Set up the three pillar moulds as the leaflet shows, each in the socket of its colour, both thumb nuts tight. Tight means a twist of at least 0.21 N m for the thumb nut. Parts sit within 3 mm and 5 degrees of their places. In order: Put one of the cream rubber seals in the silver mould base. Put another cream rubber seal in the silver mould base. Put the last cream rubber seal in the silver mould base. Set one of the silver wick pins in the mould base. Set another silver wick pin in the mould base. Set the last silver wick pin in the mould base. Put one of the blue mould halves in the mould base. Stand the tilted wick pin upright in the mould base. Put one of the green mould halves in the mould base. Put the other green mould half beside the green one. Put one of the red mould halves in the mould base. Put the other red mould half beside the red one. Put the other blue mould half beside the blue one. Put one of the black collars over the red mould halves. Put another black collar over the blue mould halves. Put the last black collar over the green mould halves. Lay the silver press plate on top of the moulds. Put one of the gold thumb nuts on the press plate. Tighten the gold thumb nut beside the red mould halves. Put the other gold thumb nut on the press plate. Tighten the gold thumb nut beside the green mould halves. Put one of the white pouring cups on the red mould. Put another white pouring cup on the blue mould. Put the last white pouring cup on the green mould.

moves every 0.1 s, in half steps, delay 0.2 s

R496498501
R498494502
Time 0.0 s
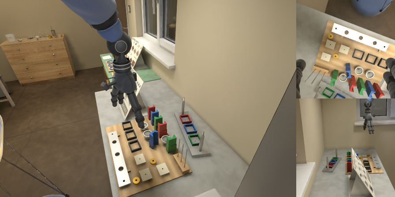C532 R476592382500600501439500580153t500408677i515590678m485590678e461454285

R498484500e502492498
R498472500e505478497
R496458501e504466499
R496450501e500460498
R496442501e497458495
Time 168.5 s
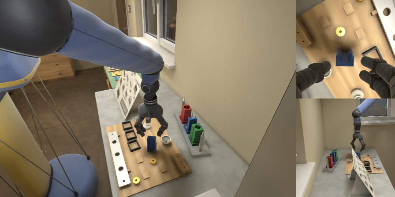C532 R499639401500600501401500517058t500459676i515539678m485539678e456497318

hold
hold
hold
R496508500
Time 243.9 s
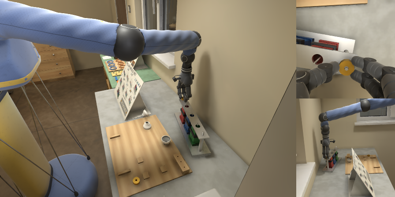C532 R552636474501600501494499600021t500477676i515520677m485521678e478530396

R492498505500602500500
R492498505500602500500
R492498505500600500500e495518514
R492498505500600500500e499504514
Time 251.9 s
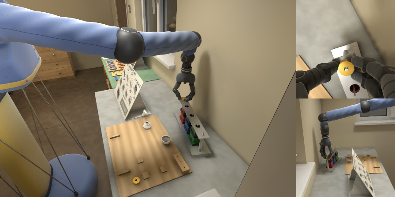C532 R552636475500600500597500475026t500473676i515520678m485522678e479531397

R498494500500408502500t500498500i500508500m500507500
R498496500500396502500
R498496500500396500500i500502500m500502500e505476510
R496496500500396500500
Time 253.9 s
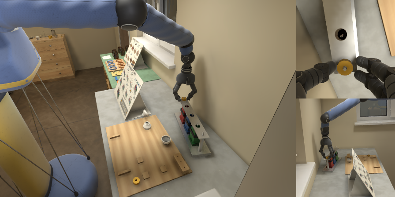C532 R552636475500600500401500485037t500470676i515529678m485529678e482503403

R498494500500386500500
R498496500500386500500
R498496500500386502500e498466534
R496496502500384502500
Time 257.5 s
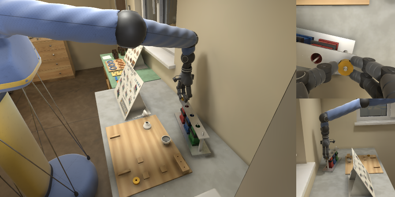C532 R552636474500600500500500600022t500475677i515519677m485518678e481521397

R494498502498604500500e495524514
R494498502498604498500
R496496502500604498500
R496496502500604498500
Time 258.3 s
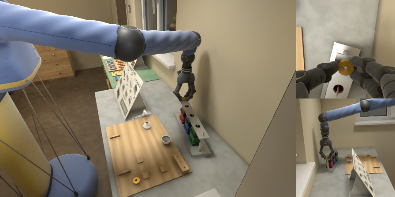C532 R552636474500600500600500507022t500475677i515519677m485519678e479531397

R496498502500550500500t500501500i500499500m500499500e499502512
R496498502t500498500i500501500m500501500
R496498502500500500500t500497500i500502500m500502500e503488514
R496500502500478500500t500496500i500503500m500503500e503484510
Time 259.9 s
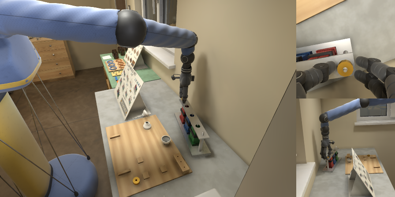C532 R552637475500600500493500600037t500469677i515529678m485529678e481517399

R498494500500392502500e501470522
R496496502500398500500
R498496502500408500500
R496496500500412500500
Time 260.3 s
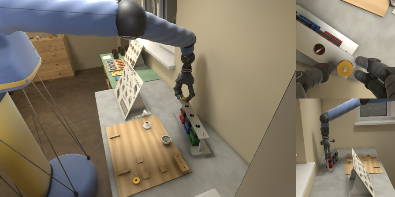C532 R552637475500600500421500561037t500470677i515529678m485529678e482510400

R498496500500406500500
R498496500500396500500
R498496500500390500500
R496496500500388500500
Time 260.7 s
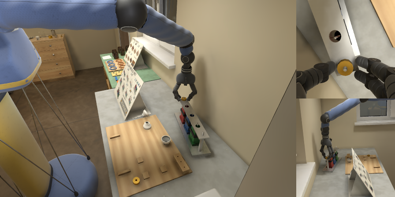C532 R552637475500600500400500505037t500470677i515529678m485529678e482504403

R496496500500386500500
R496494502500386502500
R498494502500386502500
R498496500500386500500
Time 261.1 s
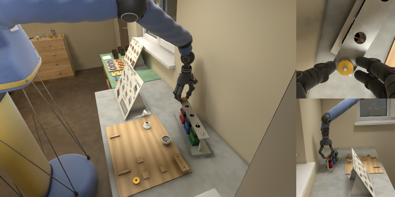C532 R552637475500600500436500423037t500469677i515529678m485529678e482497407

R498496500500384500500
R496496500500382500500
R498494502500384500500t500505500i500496500m500495500
R498496500500392500500
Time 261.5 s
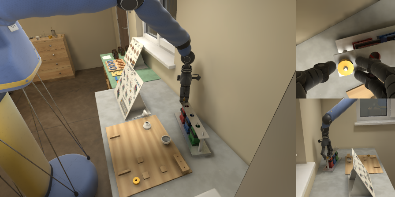C532 R552637475500600500504500400037t500469677i515529678m485529678e481489413

R498496500500406500500t500505500i500496500m500495500
R498496500500440500500t500505500i500496500m500495500
Rt500499500i500496500m500495500
Rt500499500i500496500m500495500
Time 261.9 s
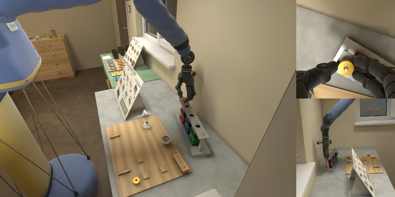C532 R552637475500600500564500423027t500475677i515524678m485523678e480484417

Ri500496501m500495500
R496496500500508500500i500496501m500499500
R496496502500548500500i500495500
R496498502500592500500t500502499i500498499m500498499
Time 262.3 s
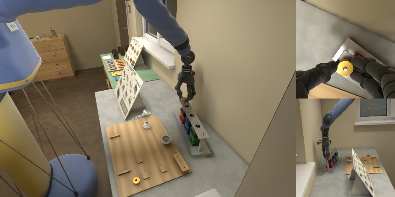C532 R552637474500600500563500423025t500473677i515520679m485520679e480484417

R496498500500616500500t500505498i500496498m500494498
R494500500500620498500t500509497i500495497m500491497
R494498500500618498500t500510497i500493497m500490497
R494498502500616500500t500510497
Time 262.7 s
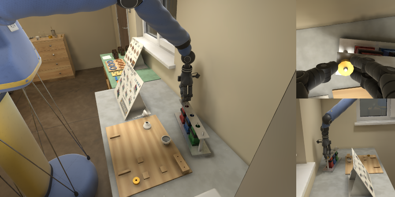C532 R552637475500600500494500400022t500474676i515518678m485520678e481492410

R494498502500616500500
R494496502500614500500
R494498502500612500500
R494498504500612500500
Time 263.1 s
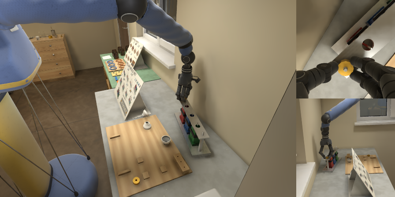C532 R552637474500600500422500437021t500475676i515517677m485519678e482501404

R496496504498610498500
R496498504498608498500e496542504
R496498504500608498500
R496498504500610500500
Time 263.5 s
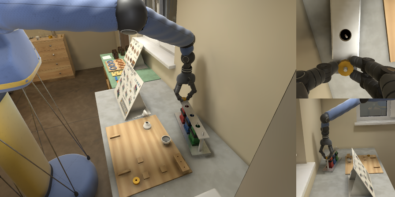C532 R552637474500600500401500512021t500475676i515517677m485519678e482509400

R496498504500610500500
R496498504500606500500e497534510
R496498504500606498500
R496496502500604498500
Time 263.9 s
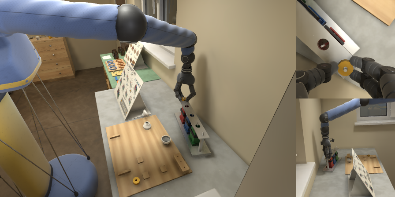C532 R552637474500600500438500578021t500475676i515517677m485519678e481516399

R496498502500604498500
R498498502500604500500
R498498502500606500500
R496496502500604500500e497526512
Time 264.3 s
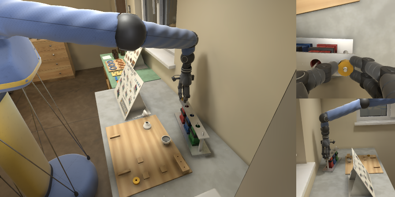C532 R552637474500600500509500600021t500475676i515517677m485519678e480523397

R496496502500604498500i500495499
R496498502500604498500
R496498502500604500500
R496498500500606500500
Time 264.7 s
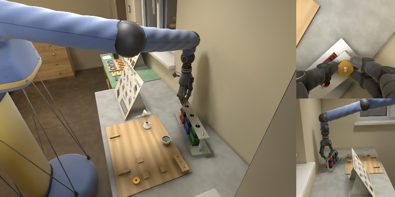C532 R552637475500600500581500559021t500475676i515517678m485519678e479528396

R496498502498606500500e493520516
R494496502498604498500
R494498502500584498500t500505498i500497499m500495498
R494498500500548500500t500501500i500499500m500499500e499504510
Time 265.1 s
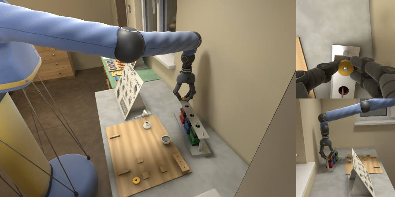C532 R552637475500600500599500488021t500476676i515518678m485520679e478532397

Rt500498500i500501500m500501500
Rt500497500i500502500m500502500e503486514
R496498500500478500500t500496500i500503499m500502499
R498498500500438500500t500494500i500509499m500508499
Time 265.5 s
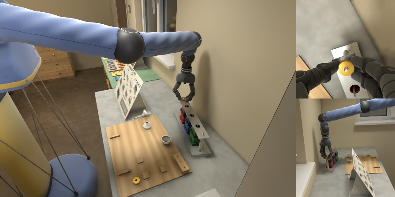C532 R552637475500600500597500475025t500474676i515520678m485522679e479531397

R498496500500408502500t500497500i500510499m500509499e503480514
R498496502500396502500t500499500i500508500m500508500
R498496502500394500500i500504501
R496496500500396500500i500500501m500500501
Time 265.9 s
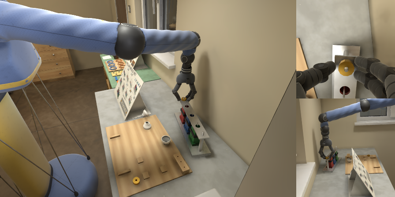C532 R552637475500600500595500531039t500469676i515529677m485530678e480527398

R498496498500396502500m500498500e503474514
R496496500500396502500
R498494502500396500500i500499500
R496496500500396500500m500498500
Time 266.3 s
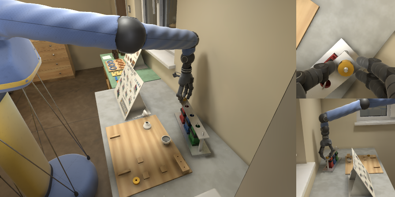C532 R552637475500600500547500588039t500469676i515530678m485531678e480521398

R498496500500396500500
R498496500500396502500e501472520
R496496500500394502500
R498494500500392500500
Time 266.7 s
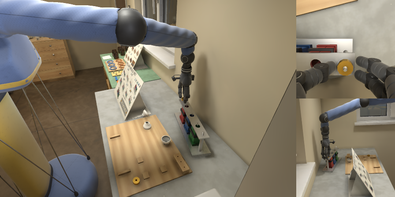C532 R552637475500600500474500597037t500470676i515529678m485529678e481516399

R496498500500398500500
R498496502500406500500
R496496500500412500500
R498494502500406500500
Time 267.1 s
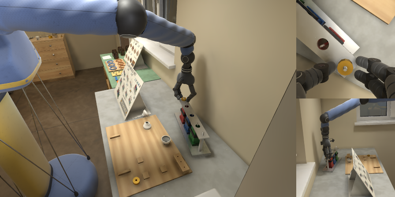C532 R552637474500600500416500554037t500470676i515529678m485529678e482510401

R496496500500398500500
R496496502500392500500
R498496500500388500500
R498496500500386502500
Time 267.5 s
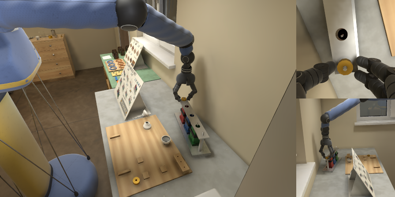C532 R552637475500600500401500485037t500470676i515529678m485529678e482503403

R498496500500386502500
R496496502500386500500e498464534
R498494500500386500500
R498494500500384500500
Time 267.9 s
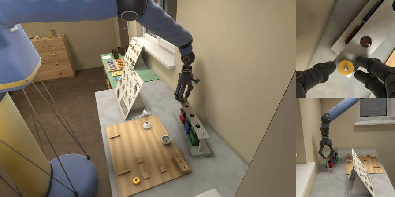C532 R552637475500600500444500417037t500470676i515529678m485529678e482495408

R498496500500382500500
R498496500502386500500t500504500i500495500m500494500
R496496500500392500500
R496494500500404500500t500504500i500495500m500494500
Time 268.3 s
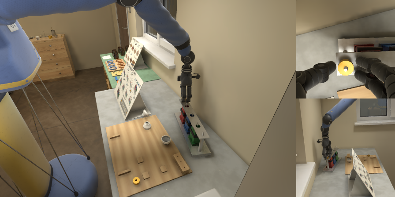C532 R552637475500600500524500403036t500470676i515528678m485528678e480486414

R498494502500440500500t500499500i500495500m500494500
R498496498500478500500i500495500m500494500
Ri500495500m500494500
Ri500495500m500498500
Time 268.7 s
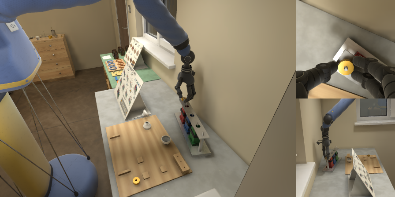C532 R552637475500600500565500424027t500472676i515522678m485521678e480483417

Rt500501500i500499500m500498499
Rt500504499i500498499m500496498
R496498502500504500500t500509497i500494497m500493497
R496498502500540500500t500516495i500488495m500487495
R496496502500580500500t500521492i500483493m500482493
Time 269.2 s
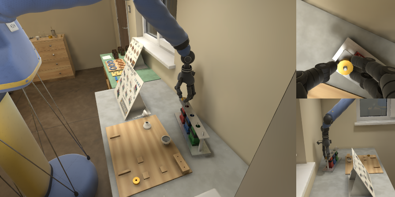C532 R552637474500600500565500424024t500473676i515520678m485519678e480484417

R498496502500604500500
R496496502500610500500t500520492i500483493m500481492
R496496502500610498500
R496496502500610498500m500481493
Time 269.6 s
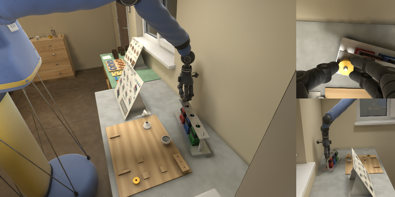C532 R552637474500600500504500400020t500476675i515518677m485518678e481491411

R496496502500610498500i500483494
R496496502500610500500
R496496502500608500500
R496496502500608500500
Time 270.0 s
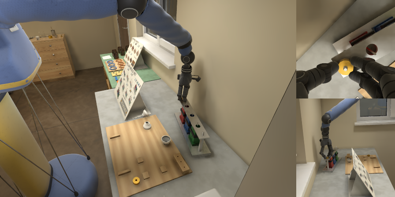C532 R552637475500600500439500421020t500476675i515518677m485517678e482500405

R496498502500608498500
R496498502500610498500
R496496502500608498500e500542502
R496498502500608500500
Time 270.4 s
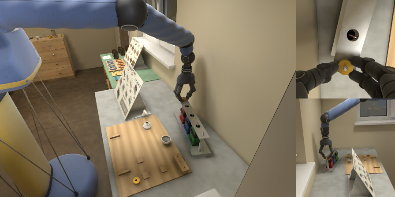C532 R552637475500600500401500487020t500475676i515518678m485517678e482508401

R496496502500608500500
R496496500500608498500
R496498500500610498500e498534506
R496498500500606500500
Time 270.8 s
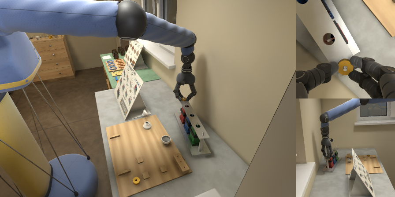C532 R552637475500600500421500561020t500475676i515517678m485517678e481515398

R496496502500584500500e499512514
R496498500498560500500e499492518
R496496500498544500500e501482522
R496496500500542500500
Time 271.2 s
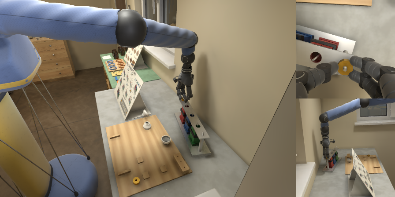C532 R552637475500600501477499597020t500475676i515517678m485517678e481517398

R496496500500542500500
R494496500500540500500
R494496500498540498500e501500516
R494496500498542498500e501492516
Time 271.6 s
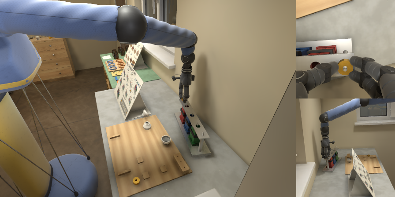C532 R552637475500600500507500600020t500475676i515517678m485517678e481517398

R494496500500542500500
R494496500500540500500
R494496500500540500500e499510512
R494496500500542500500e501496516
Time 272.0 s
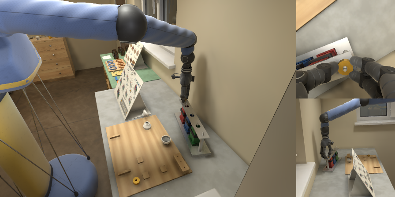C532 R552637475500600500537500593020t500475676i515517678m485517678e481516398

R494496500500542500500
R494496500498540500500
R494496500500540500500
R494496502500540500500e501504516
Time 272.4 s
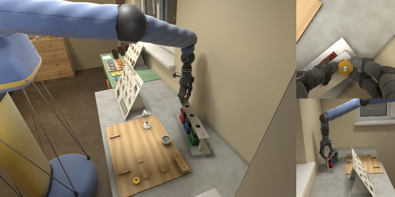C532 R552637475500600500562500578020t500475676i515517678m485517678e481516398

R494496500500532500500i500486494m500481492
R494496502498522500500e499496520
R496496500500516500500
R496496500500514500500
